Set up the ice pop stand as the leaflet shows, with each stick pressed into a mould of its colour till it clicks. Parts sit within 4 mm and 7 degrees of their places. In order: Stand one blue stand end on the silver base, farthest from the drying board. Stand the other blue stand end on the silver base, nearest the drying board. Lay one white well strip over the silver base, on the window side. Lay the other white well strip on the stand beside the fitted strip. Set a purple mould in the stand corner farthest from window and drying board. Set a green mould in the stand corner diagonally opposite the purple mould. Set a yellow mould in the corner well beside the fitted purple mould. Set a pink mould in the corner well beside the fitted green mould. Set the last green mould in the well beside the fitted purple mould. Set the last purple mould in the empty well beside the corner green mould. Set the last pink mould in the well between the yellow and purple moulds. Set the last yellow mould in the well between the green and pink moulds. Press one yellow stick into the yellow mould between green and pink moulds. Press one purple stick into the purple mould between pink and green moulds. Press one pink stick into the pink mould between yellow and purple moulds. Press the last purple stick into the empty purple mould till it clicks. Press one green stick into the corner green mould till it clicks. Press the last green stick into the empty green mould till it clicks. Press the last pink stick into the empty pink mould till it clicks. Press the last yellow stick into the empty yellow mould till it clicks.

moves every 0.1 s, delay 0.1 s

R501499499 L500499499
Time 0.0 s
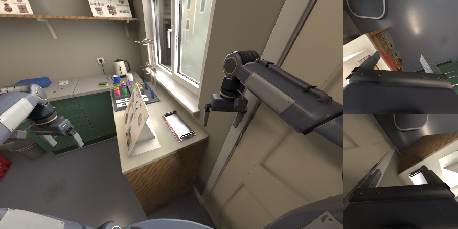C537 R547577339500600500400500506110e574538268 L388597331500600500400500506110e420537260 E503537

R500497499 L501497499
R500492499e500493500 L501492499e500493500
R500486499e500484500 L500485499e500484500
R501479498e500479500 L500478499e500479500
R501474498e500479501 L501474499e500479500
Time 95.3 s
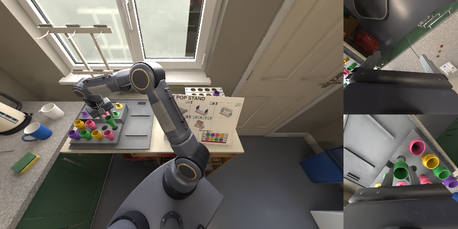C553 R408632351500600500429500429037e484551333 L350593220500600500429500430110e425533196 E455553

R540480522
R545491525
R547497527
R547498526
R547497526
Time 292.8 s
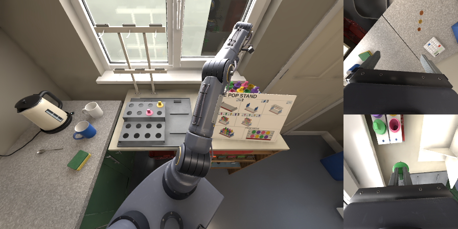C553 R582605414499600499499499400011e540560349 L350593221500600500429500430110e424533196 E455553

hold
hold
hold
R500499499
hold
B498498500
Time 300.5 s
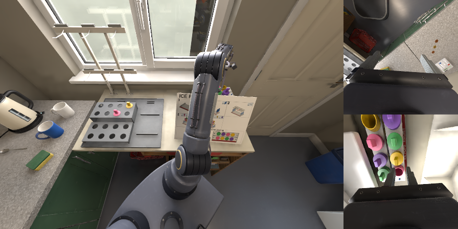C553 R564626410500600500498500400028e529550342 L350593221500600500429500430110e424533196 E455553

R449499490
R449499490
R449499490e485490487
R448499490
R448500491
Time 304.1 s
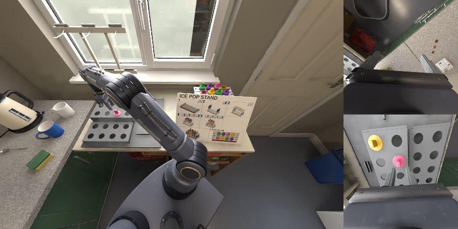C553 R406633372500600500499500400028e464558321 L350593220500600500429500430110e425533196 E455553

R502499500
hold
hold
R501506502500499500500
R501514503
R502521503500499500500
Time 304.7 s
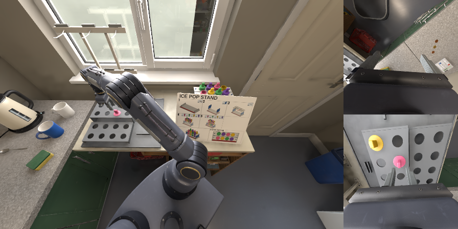C553 R406635372500600500500500400028e464558322 L350593220500600500429500430110e425533196 E455553

R502523502
R502523501
R502521500
R501516500
R501510500
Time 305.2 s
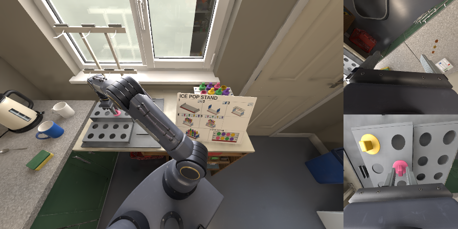C553 R407648373500600500500500400028e462562324 L350593220500600500429500430110e425533196 E455553

R501505500
R501501500
hold
R502499500500500500472
hold
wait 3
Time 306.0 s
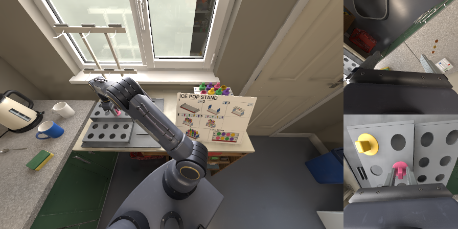C553 R407650373500600500501500400024e461563324 L350593220500600500429500430110e425533196 E455553

hold
hold
hold
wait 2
R501489499
R501476499
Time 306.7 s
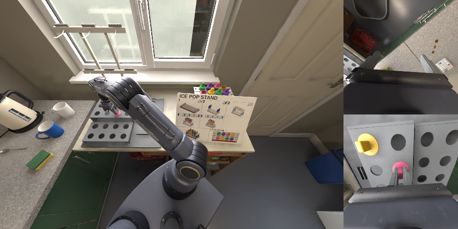C553 R406648373500600500501500400011e462562324 L350593220500600500429500430110e425533196 E455553

R501462500
R505455501
R521463505
R538477510e523478498
R549488513e527477499
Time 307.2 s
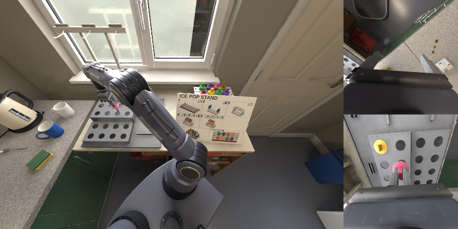C553 R412631375500600500501500400011e467556323 L350593220500600500429500430110e425533196 E455553

R553493514e530479501
R553496514e530482503
R553497514e530484503
R552496514e528487503
R552496514e528489503
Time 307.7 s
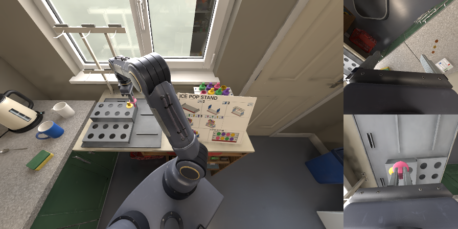C553 R440628382500600500501500400011e484544323 L350593220500600500429500430110e425533196 E455553

R553496514e528491503
R552496514500501500500e526492503
R552496514e525494503
R552496514e524495503
R553496514e523496503
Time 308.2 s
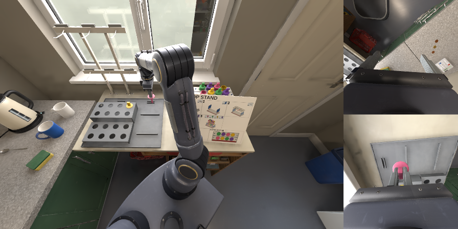C553 R468626390500600500500500400011e499539324 L350593220500600500429500430110e425533196 E455553

R553496514
R553496514
R552496513
R552496513
R553496514
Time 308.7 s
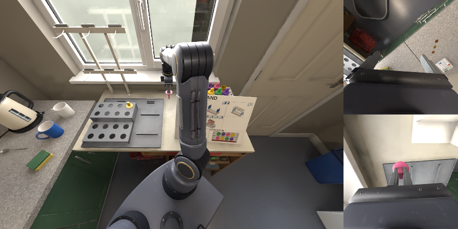C553 R497624398500600500500500400011e511538326 L350593221500600500429500430110e425533196 E455553

R552496514
R552496513
R553496514500501500500
R551496514
R553496514
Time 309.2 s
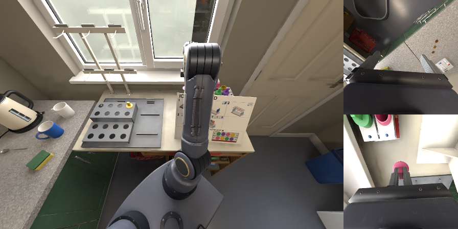C553 R529622407500600500499500400011e520541332 L350593221500600500429500430110e424533196 E455553

R552497513e507513518
R551497513
R548496512
R539497510
R527498506
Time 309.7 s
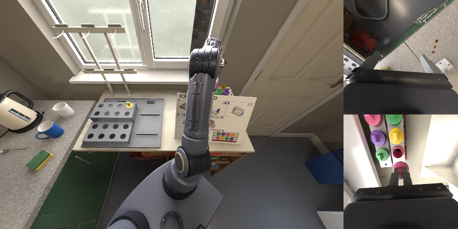C553 R554620413500600500499500400011e526549342 L350593221500600500429500430110e424533196 E455553

R512499502
hold
hold
hold
hold
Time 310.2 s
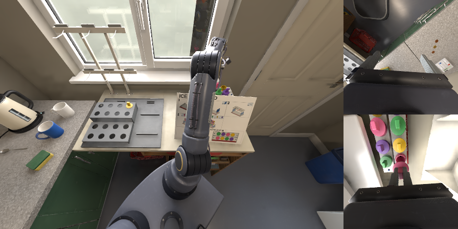C553 R557620414500600500499500400011e527550343 L350593221500600500429500430110e424533196 E455553

R500498498
hold
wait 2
R500508499
R501517499
R501524499
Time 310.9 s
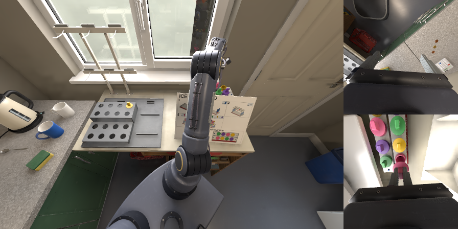C553 R557623414500600500499500400011e527551344 L350593221500600500429500430110e424533196 E455553

R501527499
R500526498
R501521498
R501515499
R500510499
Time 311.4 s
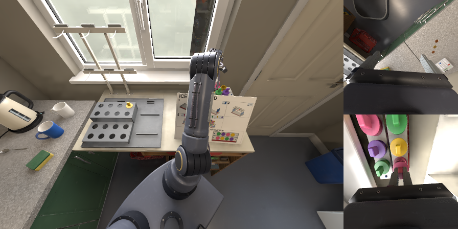C553 R557635414500600500499500400011e527553346 L350593221500600500429500430110e424533196 E455553

R500505499
hold
hold
hold
hold
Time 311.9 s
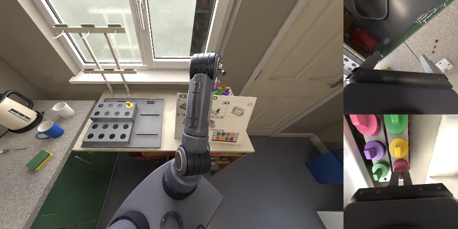C553 R557638414500600500499500400011e527554347 L350593221500600500429500430110e424533196 E455553

R500502499
R500506500
R500507500
R500509499
R500510499
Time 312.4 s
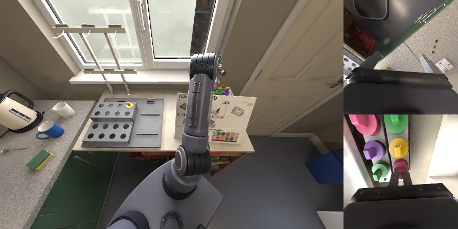C553 R558639415500600500499500400011e527554348 L350593221500600500429500430110e424533196 E455553

R500510500
hold
R500509500
R500504499
R500500499e497500500
R500499499
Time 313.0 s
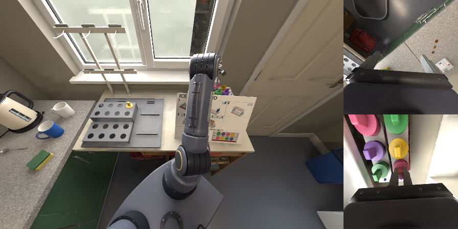C553 R557639414500600500499500400011e527554348 L350593221500600500429500430110e424533196 E455553

hold
hold
R501499499
R501499499500500500517
hold
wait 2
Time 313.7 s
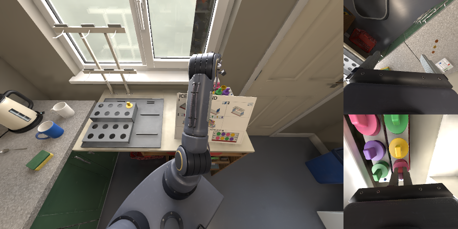C553 R557639414500600500499500400022e526554347 L350593221500600500429500430110e424533196 E455553

hold
hold
R500497499
R500489499
R499479499
R490472497
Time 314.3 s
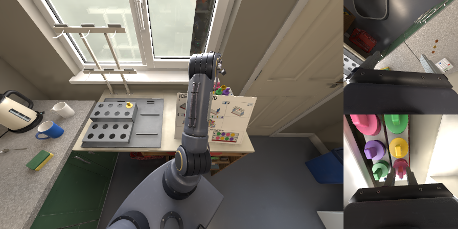C553 R557637414500600500499500400028e526554347 L350593221500600500429500430110e424533196 E455553

R479471494
R465483492
R454495490
R449502490
R449502490
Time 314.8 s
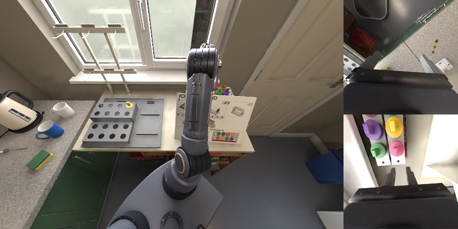C553 R540627411500600500499500400028e520545338 L350593221500600500429500430110e424533196 E455553

R450502490e483492489
R448502489
R449502489
R449502489
R449502490
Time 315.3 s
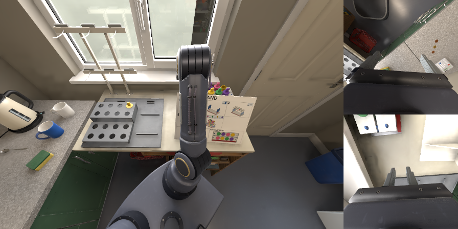C553 R511629406500600500499500400028e512541332 L350593221500600500429500430110e424533196 E455553

R449502490
R451502490
R450502490e477503497
R449502490e474504497
R449502490
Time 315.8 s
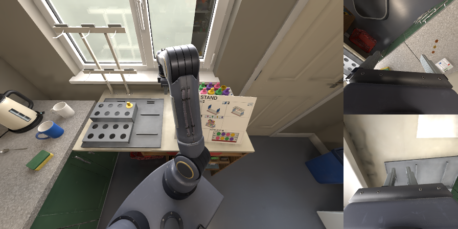C553 R483630401500600500499500400028e500542330 L350593220500600500429500430110e425533196 E455553

R450502490
R449502489
R450503490
R450502490
R451502490
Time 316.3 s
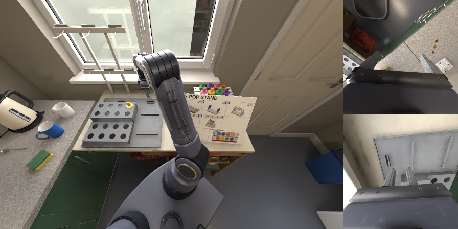C553 R455632396500600500499500400028e487547330 L350593220500600500429500430110e425533196 E455553

R451502490
R451502490
R454502491
R463502493e476518499
R477501495
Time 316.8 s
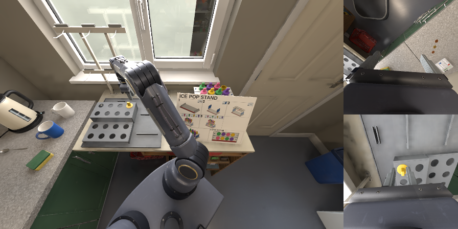C553 R430633391500600500499500400028e475554330 L350593220500600500429500430110e425533196 E455553

R490500498
hold
hold
hold
hold
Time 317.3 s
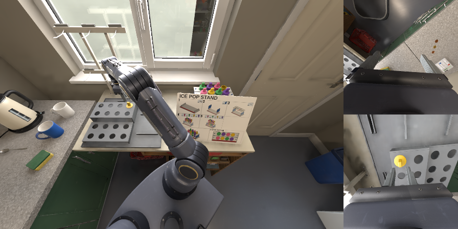C553 R423633390500600500499500400028e471558330 L350593220500600500429500430110e425533196 E455553

hold
R502499500
hold
R502500501
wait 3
R502506499
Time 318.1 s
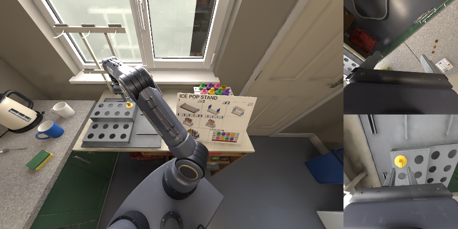C553 R424633390500600500499500400028e471558330 L350593220500600500429500430110e425533196 E455553

R502513499
R501520499
R501524500
R502523500
R502521499
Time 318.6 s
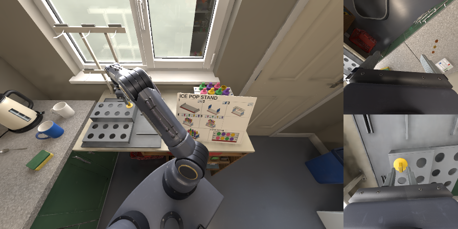C553 R424644390500600500499500400028e469560331 L350593220500600500429500430110e425533196 E455553

R501515499
R501511500
R501505500
R501501500
R501499499500501500472
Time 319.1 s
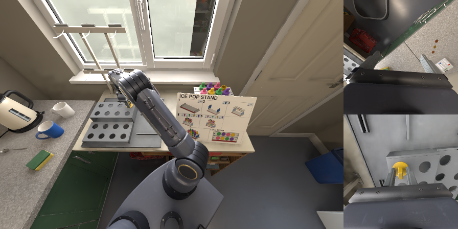C553 R424650390500600500499500400028e468562332 L350593220500600500429500430110e425533196 E455553

hold
hold
hold
hold
hold
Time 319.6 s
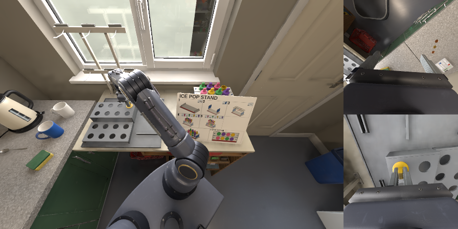C553 R424650390500600500498500400011e468562332 L350593220500600500429500430110e425533196 E455553

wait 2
R501490500
R501478500
R502464500
R504456500
R516460504
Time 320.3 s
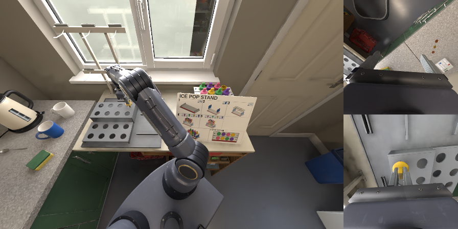C553 R424638390500600500498500400011e471558331 L350593220500600500429500430110e425533196 E455553

R531469509e517484497
R542480512
R547486514
R550489515
R550488514
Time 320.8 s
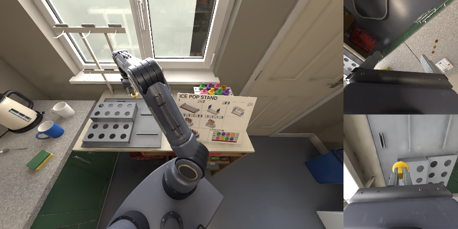C553 R443625396500600500498500400011e484549331 L350593220500600500429500430110e425533196 E455553

R549488514
R550488514
R550489514
R549489514
R549488514e518497503
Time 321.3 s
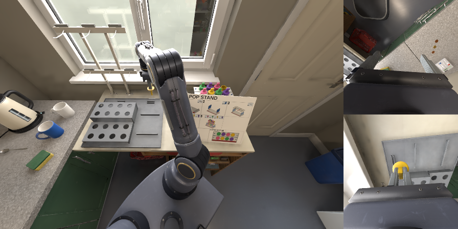C553 R470619404500600500498500400011e498544332 L350593220500600500429500430110e425533196 E455553

R548488514e516499504
R548488514e517500506
R549489515e517501507
R549489514e516503508
R548489514e515505509
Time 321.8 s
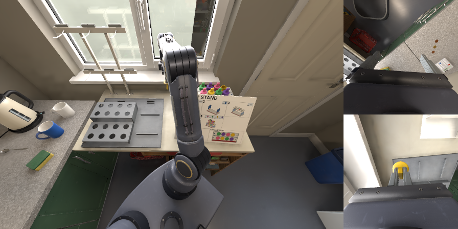C553 R496613412500600500498500400011e507544336 L350593220500600500429500430110e425533196 E455553

R549488514e515507511
R549488514e515509512
R549489513e515511514
R545490512
R534492510
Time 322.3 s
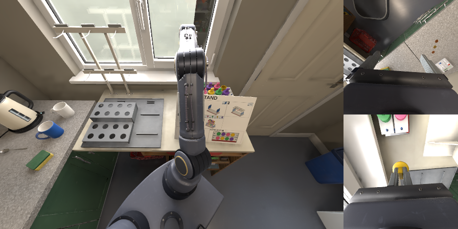C553 R522607420500600499498499400011e515549343 L350593220500600500429500430110e424533196 E455553

R523494507
R512496502501500500500
hold
hold
hold
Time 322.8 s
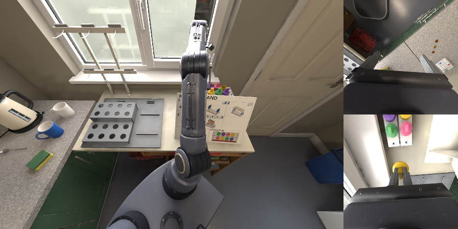C553 R531605422500600500498500400011e518551345 L350593220500600500429500430110e424533196 E455553

hold
hold
hold
R500499498
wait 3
B498498500
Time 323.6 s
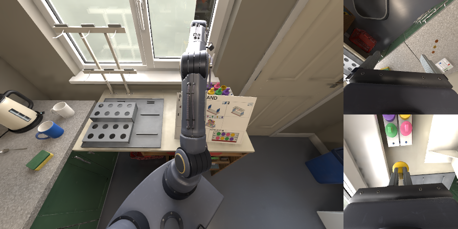C553 R531605422500600500498500400011e518551345 L350593220500600500429500430110e424533196 E455553

B492493500
B484485500
B476477501
B469470501
R503501500 B464465501
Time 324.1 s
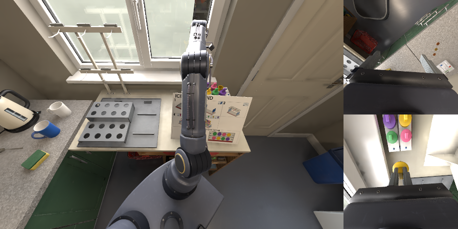C553 R531605422500600500498500400011e520551345 L351594220501600500429501430110e426533196 E455553

B458460501
B455457501
B453455501
B453455501
B454456501
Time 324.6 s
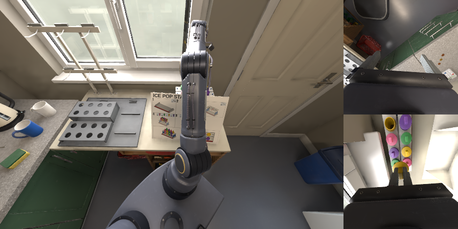C553 R531605422500600500498500400011e522551345 L350593220500600500429500430110e429533196 E455553

B459460501
B463465501
B468470501
B475476501
B483483500
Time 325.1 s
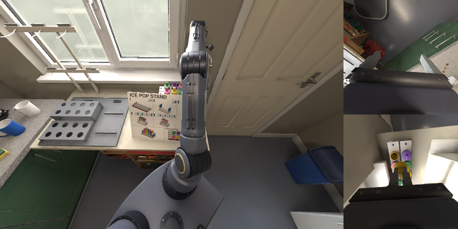C553 R530605422500600500498500400011e517551345 L350593221500600500429500430110e424533196 E455553

B490491500
hold
hold
hold
hold
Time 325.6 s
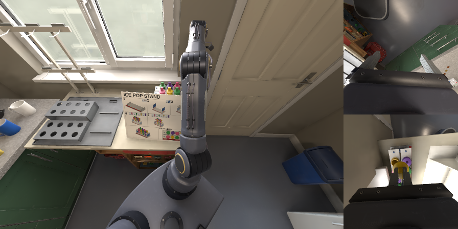C553 R530605422500600500498500400011e518551345 L350593220500600500429500430110e424533196 E455553

hold
hold
hold
R494504505
R488511512
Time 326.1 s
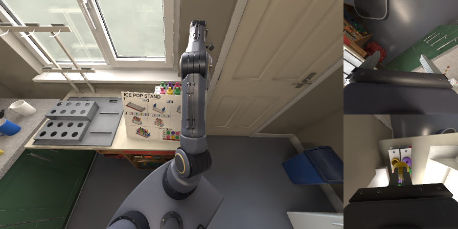C553 R530605423500600500498500400011e518552346 L350593221500600500429500430110e424533196 E455553

R483522518
R481529519500501500500
R487528513
R495521505
R499510500
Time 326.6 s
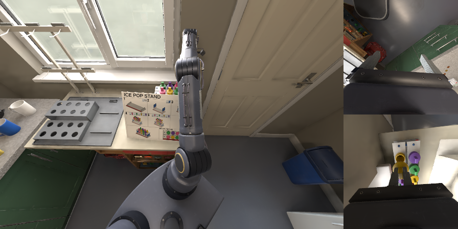C553 R523617431500600499497499400011e514560353 L350593220500600500429500430110e425533196 E455553

hold
hold
R500499499
R501501499
R502508498
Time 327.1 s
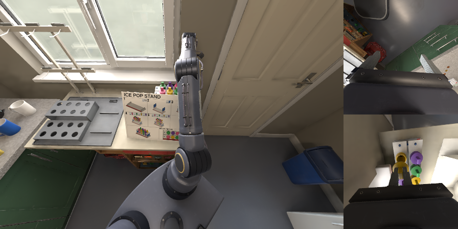C553 R522620431500600500497500400011e514561353 L350593220500600500429500430110e425533196 E455553

R502516497500499500500
R502522497
R501526498
R501525499
R501521499
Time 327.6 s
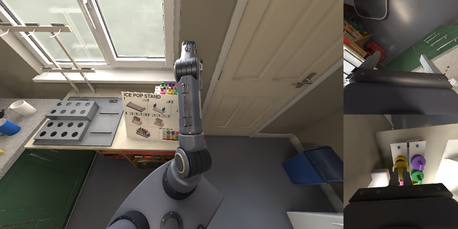C553 R523633430500600500498500400011e513561354 L350593220500600500429500430110e424533196 E455553

R501516499
R500511499
hold
hold
R501499499
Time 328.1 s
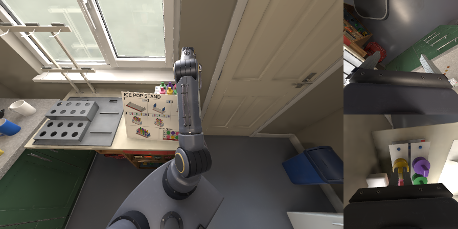C553 R523638431500600500498500400011e513563355 L350593220500600500429500430110e425533196 E455553

hold
hold
R500503499
R500506499
R500507499
R500509499
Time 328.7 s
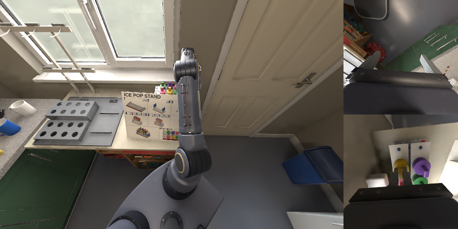C553 R523639431500600500498500400011e513563355 L350593221500600500429500430110e425533196 E455553

R500510499
R500510499
hold
R500509499
R500504499
R500500499
R500499499
